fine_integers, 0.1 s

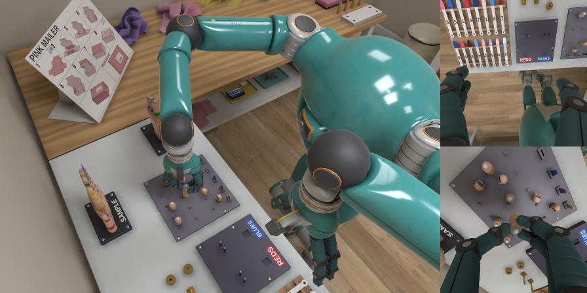R 518 -55 91, 0 -1 -100, -90 44 0, 7, tips 0 -12 144, 12 12 146, -12 13 146. L 411 255 302, 0 0 -100, 0 -100 0, 126, tips 0 75 145, 12 -74 147, -12 -74 147. Base. Camera 641 397 851, -28 -55 -79, -90 44 1
51806,-5457,9109,16640,-26581,113,728,0,-1190,14394,1152,1221,14607,-1152,1274,14563,41127,25480,30176,-31414,-12,-5,12610,0,7514,14545,1151,-7403,14656,-1152,-7403,14656,0,0,0

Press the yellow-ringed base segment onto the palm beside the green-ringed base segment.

51539,-9391,12509,16575,-26475,-78,0,0,2105,12294,1151,-1679,13007,-1152,-1526,13063,41127,25453,30176,-31408,-13,-4,12610,0,7514,14544,1151,-7403,14656,-1152,-7403,14656,6,-12,1
